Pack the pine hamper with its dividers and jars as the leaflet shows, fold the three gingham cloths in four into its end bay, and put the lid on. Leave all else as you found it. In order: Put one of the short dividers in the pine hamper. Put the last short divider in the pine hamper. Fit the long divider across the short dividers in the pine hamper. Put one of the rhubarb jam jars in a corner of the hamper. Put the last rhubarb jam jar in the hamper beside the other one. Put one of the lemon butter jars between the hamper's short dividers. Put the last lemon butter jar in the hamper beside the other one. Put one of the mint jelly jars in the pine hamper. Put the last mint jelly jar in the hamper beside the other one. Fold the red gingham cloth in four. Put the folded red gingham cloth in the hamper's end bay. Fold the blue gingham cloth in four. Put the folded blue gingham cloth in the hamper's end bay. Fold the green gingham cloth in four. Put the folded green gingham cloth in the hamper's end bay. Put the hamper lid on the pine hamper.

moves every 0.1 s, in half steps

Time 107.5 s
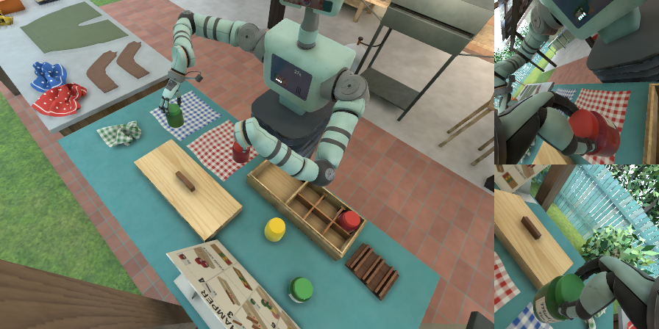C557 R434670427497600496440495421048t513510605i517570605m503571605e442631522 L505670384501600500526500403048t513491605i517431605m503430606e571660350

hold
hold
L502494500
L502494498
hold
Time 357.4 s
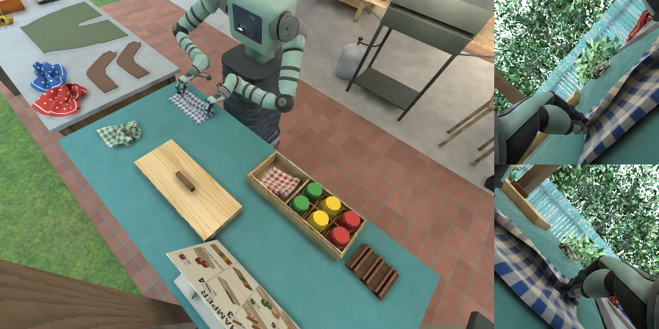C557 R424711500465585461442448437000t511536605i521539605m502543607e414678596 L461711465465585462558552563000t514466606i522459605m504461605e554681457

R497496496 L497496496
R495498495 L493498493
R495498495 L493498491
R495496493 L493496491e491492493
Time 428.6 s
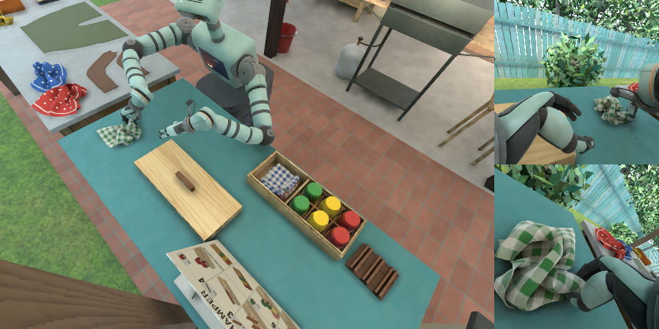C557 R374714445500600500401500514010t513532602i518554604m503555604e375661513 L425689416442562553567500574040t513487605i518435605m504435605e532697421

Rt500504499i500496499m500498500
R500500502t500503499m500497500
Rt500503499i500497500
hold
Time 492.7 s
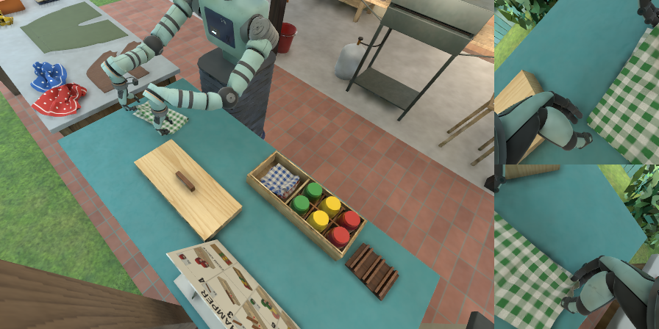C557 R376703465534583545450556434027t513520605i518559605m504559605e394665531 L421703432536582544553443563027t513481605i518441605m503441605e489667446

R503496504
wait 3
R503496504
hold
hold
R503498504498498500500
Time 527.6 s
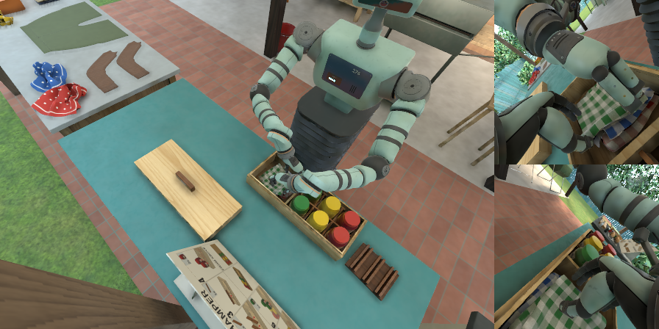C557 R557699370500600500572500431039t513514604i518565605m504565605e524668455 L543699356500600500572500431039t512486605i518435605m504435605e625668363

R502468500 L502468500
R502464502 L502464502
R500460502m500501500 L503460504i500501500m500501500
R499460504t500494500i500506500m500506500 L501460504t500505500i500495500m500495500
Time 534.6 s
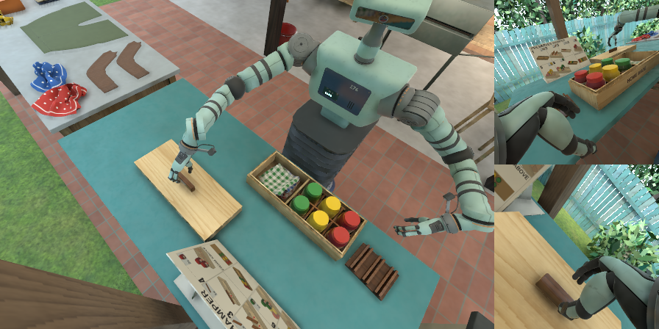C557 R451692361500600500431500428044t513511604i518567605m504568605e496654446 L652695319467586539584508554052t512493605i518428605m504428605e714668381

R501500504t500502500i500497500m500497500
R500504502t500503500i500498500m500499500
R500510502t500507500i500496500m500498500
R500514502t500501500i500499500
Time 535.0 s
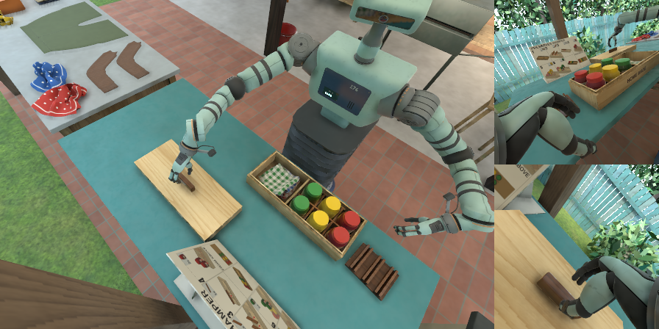C557 R451694361500600500431500428037t513516604i518564605m504566605e496655445 L652695319467586539584508554052t512493605i518428605m504428605e714668381

R501518504t500504500i500497500m500497500
R501522504t500499500i500500501m500498500
R500522502t500499500i500501500
R500522502498500502500i500501500
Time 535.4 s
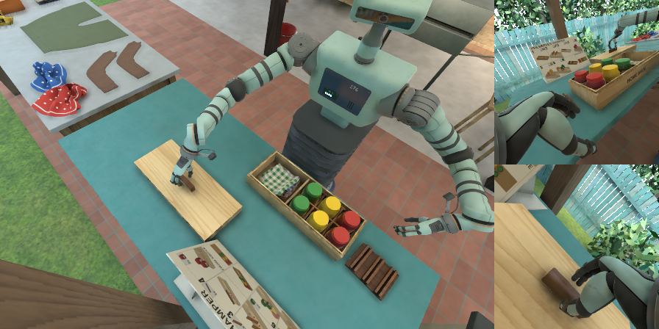C557 R451698361500600500431500428036t513516604i518564606m504564605e497657445 L652695319467586539584508554052t512493605i518428605m504428605e714668381

R498520502
R498516502
R500510502
R502506502500502500500
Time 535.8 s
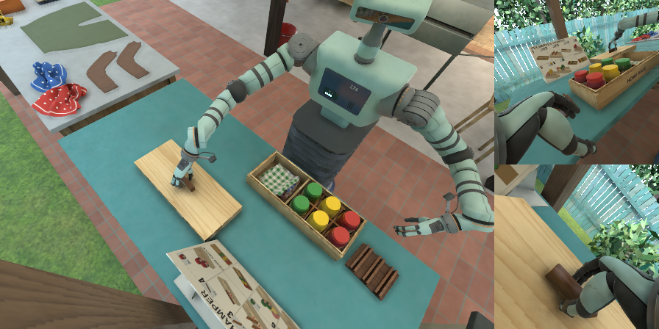C557 R450703360499600500431499428037t513515604i518564605m504564605e498658445 L652695319467586539584508554052t512493605i518428605m504428605e714668381

hold
R501498504500500500500
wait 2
Rt500503500i500497500m500497500
Rt500505500i500495500m500495500
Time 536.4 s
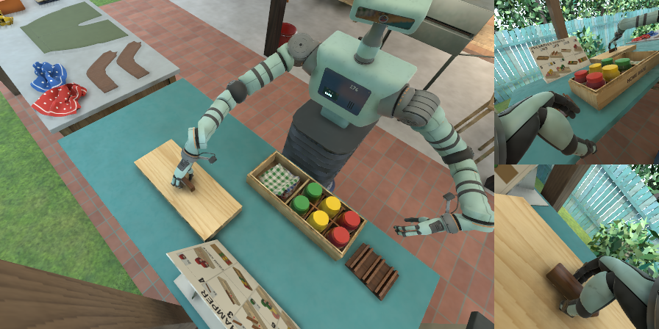C557 R451703361500600500430500428036t513515604i518564605m504563605e498659445 L652695319467586539584508554052t512493605i518428605m504428605e714668381

Ri500495500m500495500
Rt500504500i500495500m500495500
Rt500504500i500495500m500495500
Rt500504500i500495500m500495500
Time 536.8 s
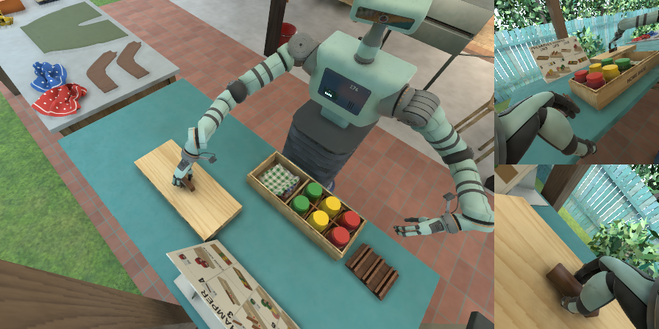C557 R451703361500600500430500428024t513520604i518557605m504557605e498659445 L652695319467586539584508554052t512493605i518428605m504428605e714668381

Rt500504500i500495500m500495500
Rt500504500i500495500m500495500
Rt500499500i500494500m500495500
Rt500507498i500495498m500497498
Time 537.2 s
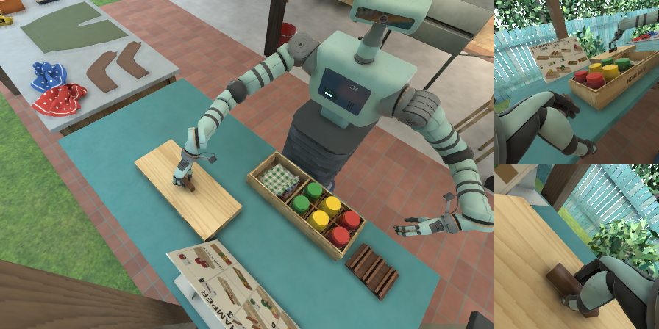C557 R451703360499600500430500428018t513522605i518553606m504552606e498658445 L652695319467586539584508554052t512493605i518428605m504428605e714668381

Rt502521492i499487494m500493496
Rt504535484i499480490m500490494
Rt505537481i499478489m500489494
Rt505536482m500488495
Ri500477489
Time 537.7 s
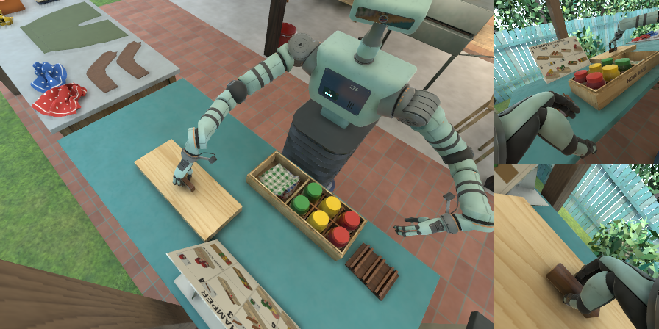C557 R451703360500600500430500428014t513525604i517551605m503551605e498659445 L652695319467586539584508554052t512493605i518428605m504428605e714668381

hold
Rm501488494
hold
R500494502
R500492502
R501486504
R501480504
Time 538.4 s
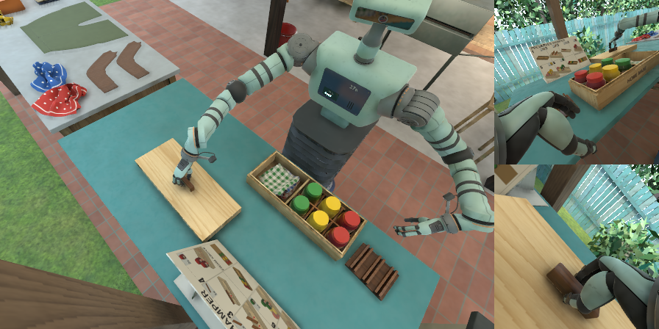C557 R450702361500600500430500428014t513525604i517551605m503551605e498658445 L652695319467586539584508554052t512493605i518428605m504428605e714668381

R503474504 L501496504
R505470505
R503464508500500498500
R503460510
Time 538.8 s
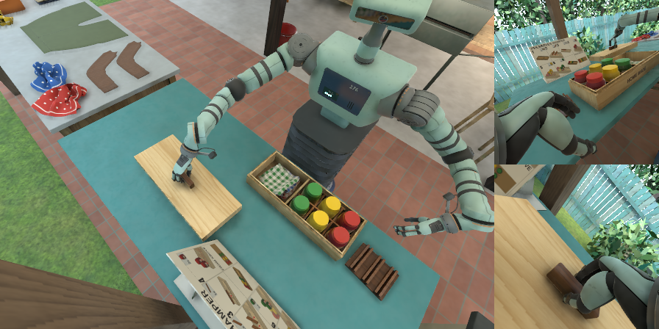C557 R451697361500600500430500428014t513525604i517551605m503551605e497657446 L652695320467586539584508554052t512493605i518428605m504428605e714668381

R505460509
R507460509
R507462509
R505468509t503535482
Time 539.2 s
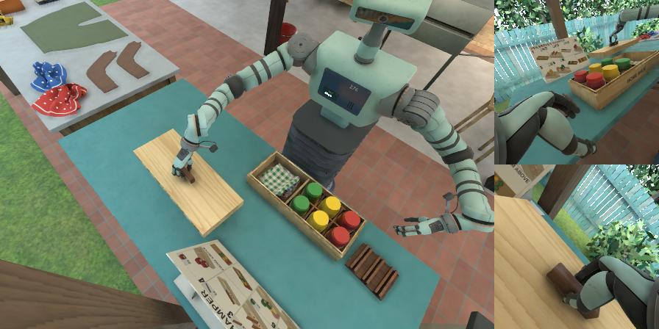C557 R452689363500600500430500428014t513525604i517551605m503551605e495655448 L652695320467586539584508554052t512493605i518428605m504428605e714668381

R503476508
R503482506
hold
hold
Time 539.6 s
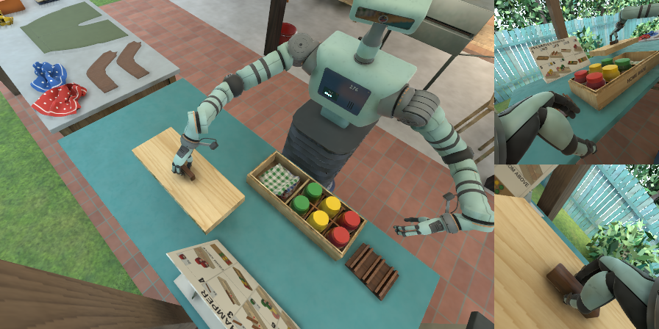C557 R453687364500600500430500428014t512525604i517551605m503551605e494655449 L652695320467586539584508554052t512493605i518428605m504428605e714668381

hold
hold
hold
hold
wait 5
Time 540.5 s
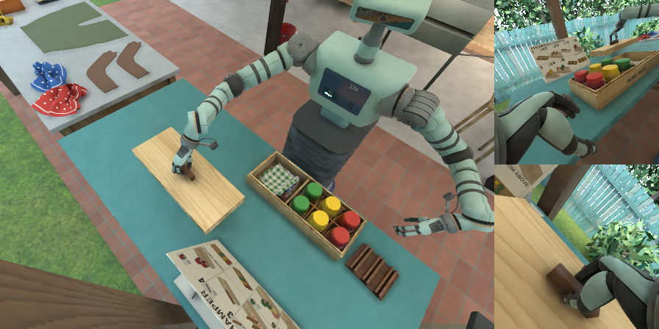C557 R453687363500600500430500428014t512525604i517551605m503551605e494655449 L652695320467586539584508554052t512493605i518428605m504428605e714668381

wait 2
R505490503
R509488505
R513486506
R517482510
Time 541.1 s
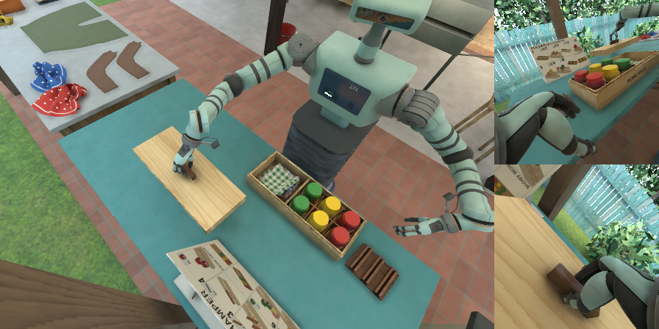C557 R454685364500600500430500428014t512525604i517551605m503551605e494655450 L652695320467586539584508554052t512493605i518428605m504428605e714668381

R524478511
R530474512500498500500
R534470514
R538468515
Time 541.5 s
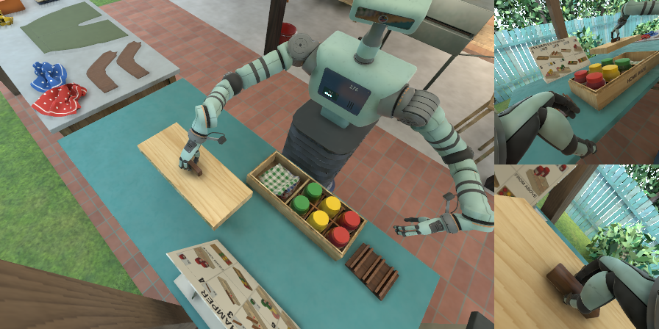C557 R460681366500600500431500428014t512525604i517551605m503551605e493655454 L652695320467586539584508554052t512493605i518428605m504428605e714668381

R540468513
R542470510
R547474506500498500500
R551478501
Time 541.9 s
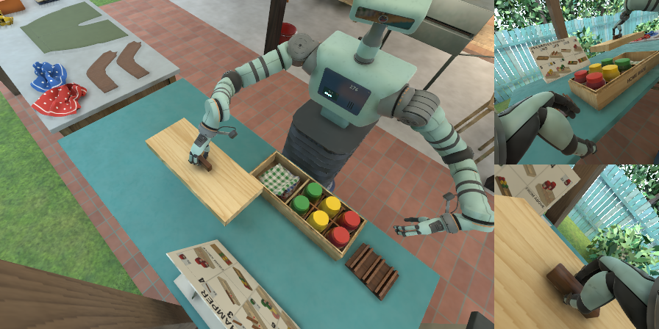C557 R468676368500600500431499428014t512525604i517551605m503551605e493655456 L652695320467586539584508554052t512493605i518428605m504428605e714668381

R556482496
R561486492
R565488489
R567492487
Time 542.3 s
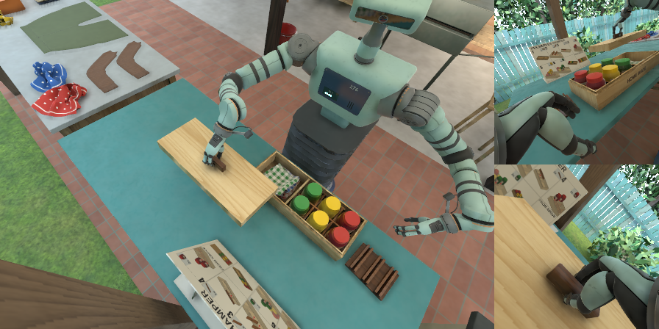C557 R483674366499600500432499427014t512525604i517551605m503551605e494656453 L652695320467586539584508554052t512493605i518428605m504428605e714668381

R569494485
R569494485
R569492485
R569492485
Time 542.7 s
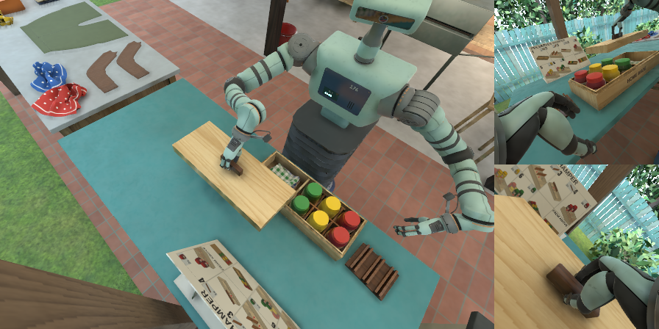C557 R498673362499600500432499427014t512525604i517551605m503551605e496657447 L652695320467586539584508554052t512493605i518428605m504428605e714668381

R569494487
R569494487
R567494485
R567492485
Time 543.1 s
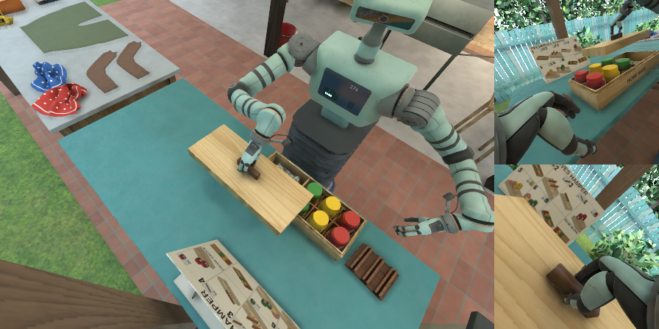C557 R513673358500600500431499427014t512525604i517551605m503551605e500657439 L652695320467586539584508554052t512493605i518428605m504428605e714668381

R567492487
R563494489
R559494490
R557494490
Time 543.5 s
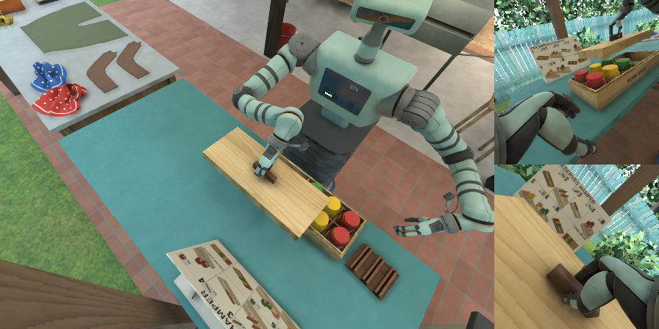C557 R527673355499600500431499427014t512525604i517551605m503551605e505657431 L652695319467586539584508554052t512493605i518428605m504428605e714668381

R555494492
R552496493
R548494494
R548494495
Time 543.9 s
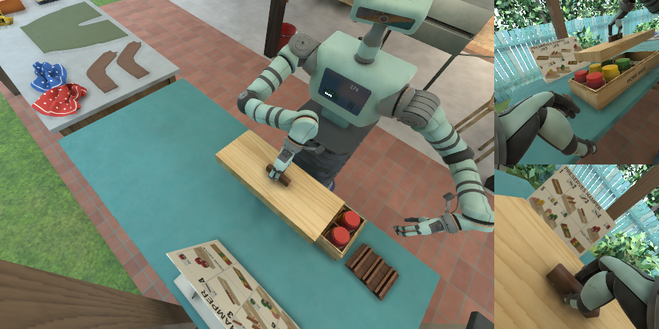C557 R538673353500600500431500427014t512525604i517551605m503551605e510655425 L652695319467586539584508554052t512493605i518428605m504428605e714668381

R548496497
R548496495
R548496495
R548494495
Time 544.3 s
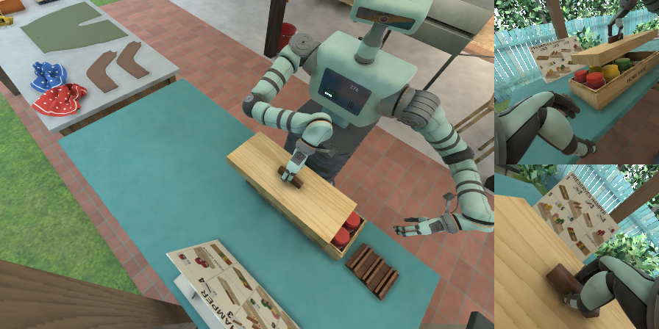C557 R549673351500600500432500427014t512525604i517551605m503551605e516654419 L652695320467586539584508554052t512493605i518428605m504428605e714668381

R548494495e521482475
R546496496e517468474
R544496496e513460474
R542496496e513460476
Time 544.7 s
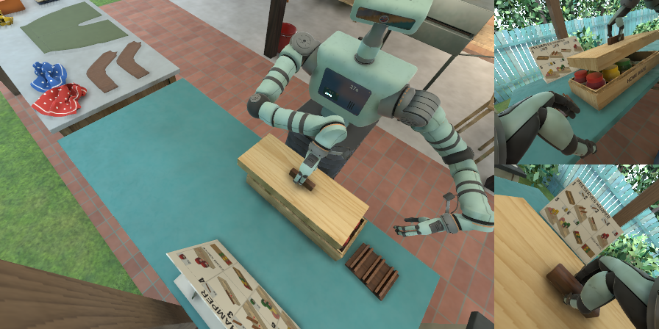C557 R558674350499600500432500427014t512525604i517551605m503551605e519648414 L652695319467586539584508554052t512493605i518428605m504428605e714668381

R536498497e513464480
R532502498e514468482
R524504499e513484488
R516506500e513500492
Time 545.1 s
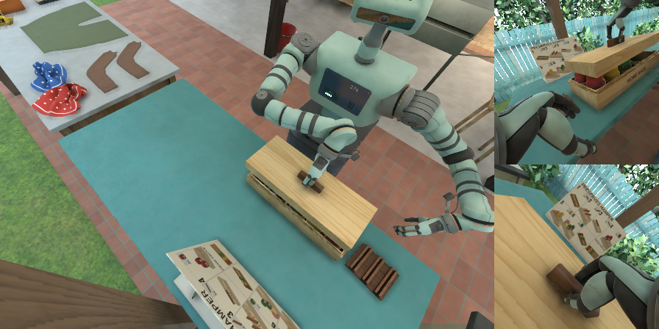C557 R566675348500600500432500427014t512525604i517551605m503551605e522641410 L652695320467586539584508554052t512493605i518428605m504428605e714668381

R510508501e510508497
R506512503
R505512503
R503510504
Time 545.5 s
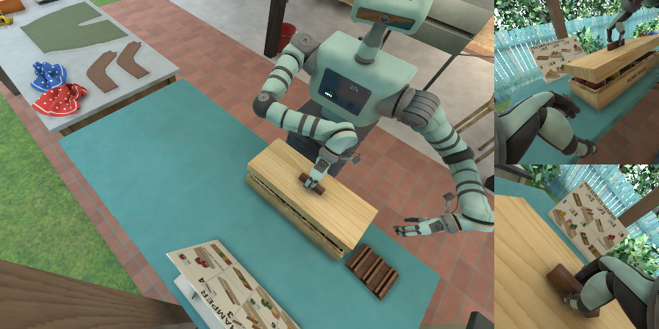C557 R568679348500600500432500427014t512525604i517551605m503551605e524643410 L652695320467586539584508554052t512493605i518428605m504428605e714668381

R501510504
R500508502
R500506502
R501504504
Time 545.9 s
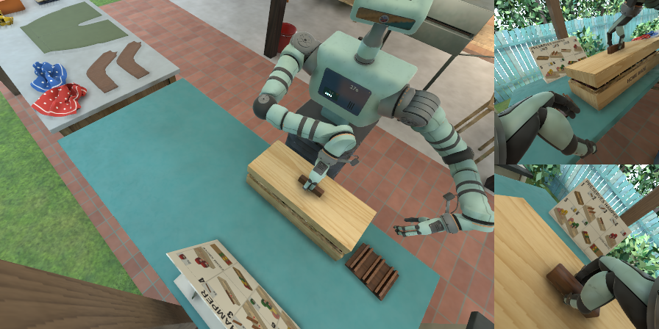C557 R568682348500600500432500427014t512525604i517551605m503551605e524645410 L652695320467586539584508554052t512493605i518428605m504428605e714668381

R499502504
hold
hold
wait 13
R500496502
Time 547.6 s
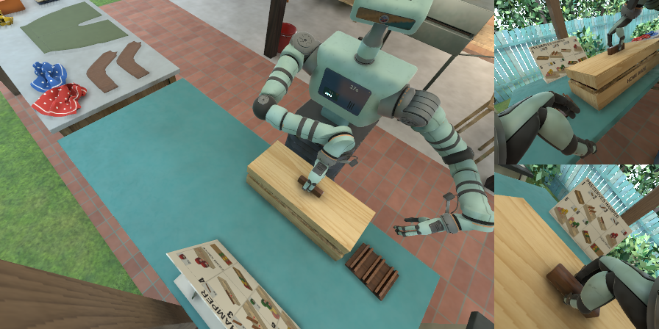C557 R568683348500600500432500427014t512525604i517551605m503551605e524646410 L652695320467586539584508554052t512493605i518428605m504428605e714668381

R500498502
R500500502
R500500502498502500500
R500500500
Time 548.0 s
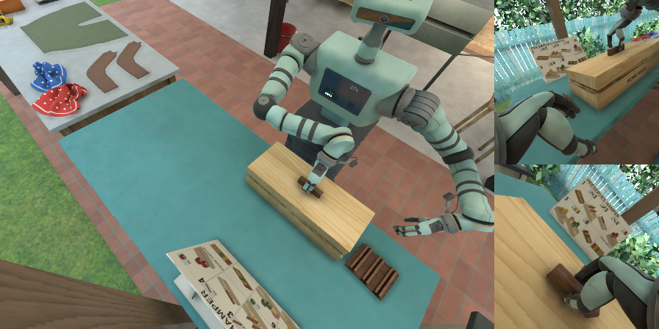C557 R568684348500600500431500427014t512525604i517551605m503551605e524647410 L652695319467586539584508554052t512493605i518428605m504428605e714668381

R500500500
R500500502
R500498502
hold
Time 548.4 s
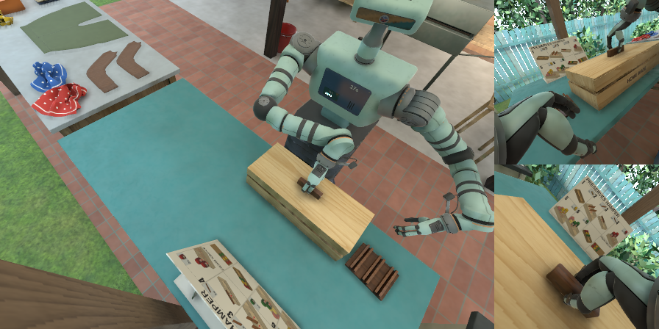C557 R568685347500600499431499428014t512525604i517551605m503551605e525647410 L652695320467586539584508554052t512493605i518428605m504428605e714668381

hold
hold
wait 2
R501494504500502500500
hold
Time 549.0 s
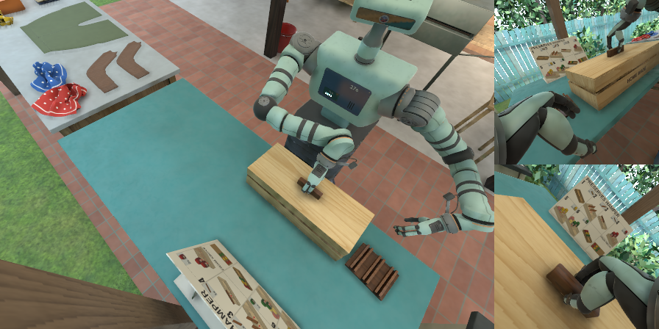C557 R568685347500600499431499428014t512525604i517551605m503552605e525647410 L652695320467586539584508554052t512493605i518428605m504428605e714668381

hold
hold
hold
hold
hold
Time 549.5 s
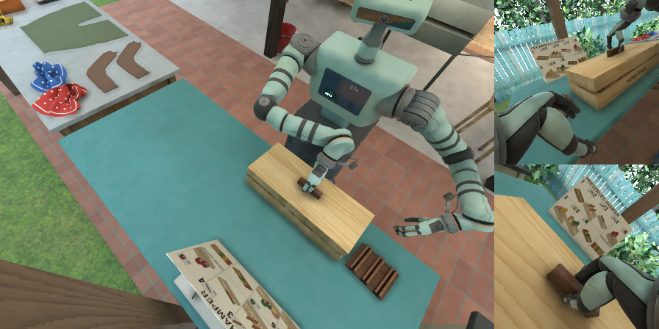C557 R568685347500600499430499428014t512525604i517551605m503551605e525647410 L652695320467586539584508554052t512493605i518428605m504428605e714668381

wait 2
R498496502
hold
R500498502
R501498504
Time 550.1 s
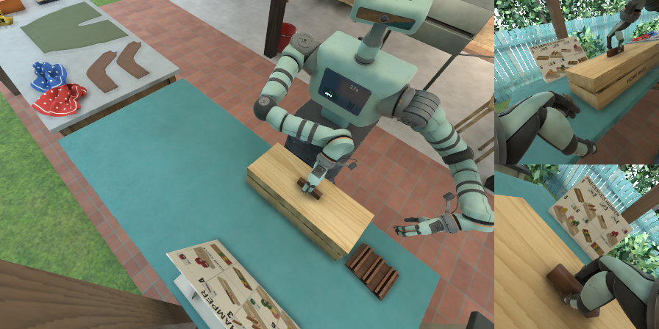C557 R568685347500600499430499428014t512525604i517551605m503551605e525648410 L652695320467586539584508554052t512493605i518428605m504428605e714668381

R501498504
hold
R500498502
R500498502
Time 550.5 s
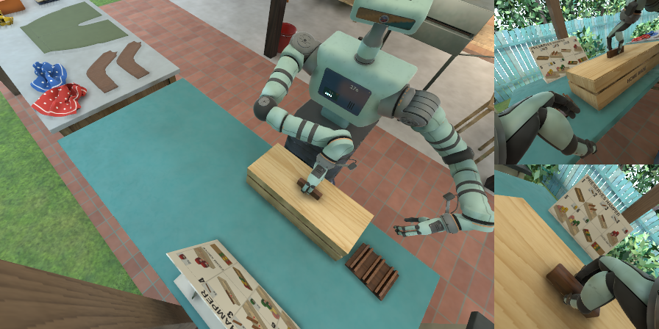C557 R568686347500600499430499428014t512525604i517551605m503551605e525648410 L652695320467586539584508554052t512493605i518428605m504428605e714668381

R501498504
R501498504
R499498504
R499498504
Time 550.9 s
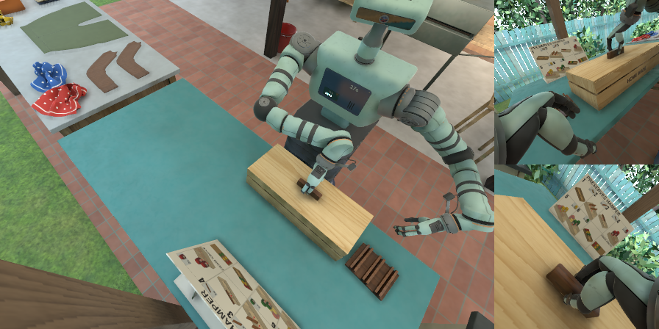C557 R568687347500600499430499428014t512525604i517551605m503551605e525648411 L652695319467586539584508554052t512493605i518428605m504428605e714668381

R500498502
R500498502
R501498504
R501498504
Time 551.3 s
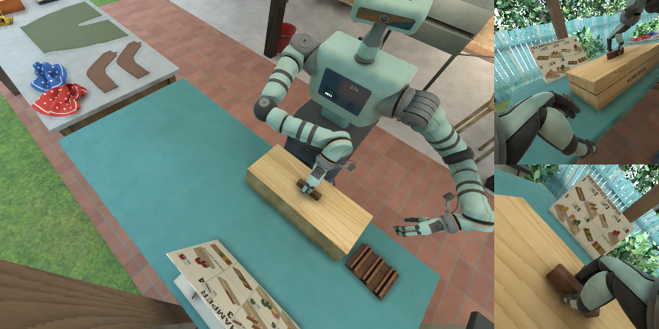C557 R568687347500600499430499428014t512525604i517551605m503551605e525649411 L652695319467586539584508554052t512493605i518428605m504428605e714668381

R501498504
R499498504
R498498502
R500498502
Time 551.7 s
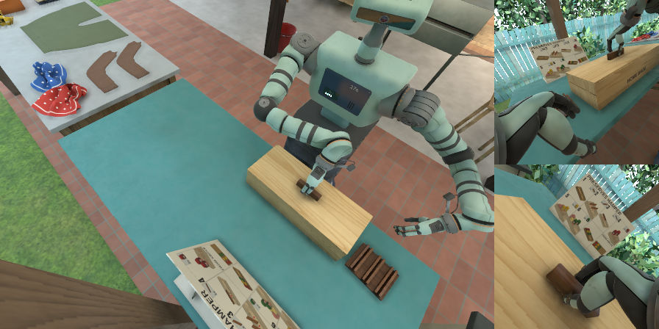C557 R568688347500600499430499428014t512525604i517551605m503551605e525649411 L652695320467586539584508554052t512493605i518428605m504428605e714668381

R501500504
hold
R501502504
hold
R500494502
hold
